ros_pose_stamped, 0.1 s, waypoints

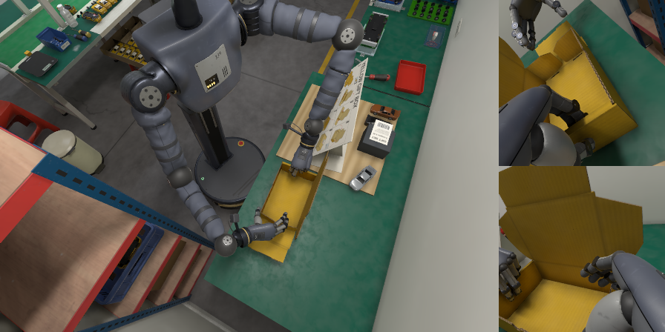R 529 -162 918, -31 74 -59, 88 46 11, 88, tips 15 -5 124, 21 98 126, 4 98 125, -13 99 122, -28 97 106. L 465 64 847, 3 -5 -100, -35 93 -6, 3, tips 17 -39 122, 25 -57 125, 8 -57 124, -10 -43 56, -22 -42 51. Base. Camera 648 -331 1815, -32 25 -91, 72 70 -6
right_pose: {position: {x: 0.5293, y: -0.1623, z: 0.9182}, orientation: {x: -0.441, y: -0.775, z: -0.276, w: 0.358}}
right_gripper: {position: 0.0878}
right_thumb: {thumb_x: 0.0150, thumb_y: -0.0049, thumb_z: 0.1241}
right_index: {index_x: 0.0208, index_y: 0.0977, index_z: 0.1256}
right_middle: {middle_x: 0.0039, middle_y: 0.0981, middle_z: 0.1254}
right_ring: {ring_x: -0.0127, ring_y: 0.0988, ring_z: 0.1215}
right_little: {little_x: -0.0277, little_y: 0.0972, little_z: 0.1061}
left_pose: {position: {x: 0.4646, y: 0.0636, z: 0.8473}, orientation: {x: -0.179, y: 0.983, z: -0.028, w: 0.009}}
left_gripper: {position: 0.0033}
left_thumb: {thumb_x: 0.0174, thumb_y: -0.0386, thumb_z: 0.1218}
left_index: {index_x: 0.0251, index_y: -0.0568, index_z: 0.1248}
left_middle: {middle_x: 0.0078, middle_y: -0.0572, middle_z: 0.1238}
left_ring: {ring_x: -0.0098, ring_y: -0.0430, ring_z: 0.0560}
left_little: {little_x: -0.0217, little_y: -0.0421, little_z: 0.0512}
base: {forward: 0.0000, left: 0.0000, turn_left: 0.000}

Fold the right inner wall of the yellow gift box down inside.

right_pose: {position: {x: 0.5292, y: -0.1614, z: 0.9190}, orientation: {x: -0.442, y: -0.775, z: -0.275, w: 0.359}}
right_gripper: {position: 0.0876}
right_thumb: {thumb_x: 0.0151, thumb_y: -0.0051, thumb_z: 0.1240}
right_index: {index_x: 0.0207, index_y: 0.0979, index_z: 0.1256}
right_middle: {middle_x: 0.0040, middle_y: 0.0979, middle_z: 0.1253}
right_ring: {ring_x: -0.0126, ring_y: 0.0991, ring_z: 0.1215}
right_little: {little_x: -0.0278, little_y: 0.0988, little_z: 0.1062}
left_pose: {position: {x: 0.4631, y: 0.0652, z: 0.8407}, orientation: {x: -0.179, y: 0.983, z: -0.025, w: 0.003}}
left_gripper: {position: 0.0000}
left_thumb: {thumb_x: 0.0208, thumb_y: -0.0635, thumb_z: 0.1093}
left_index: {index_x: 0.0213, index_y: -0.0428, index_z: 0.1189}
left_middle: {middle_x: 0.0057, middle_y: -0.0441, middle_z: 0.1178}
left_ring: {ring_x: -0.0099, ring_y: -0.0432, ring_z: 0.0559}
left_little: {little_x: -0.0211, little_y: -0.0412, little_z: 0.0519}
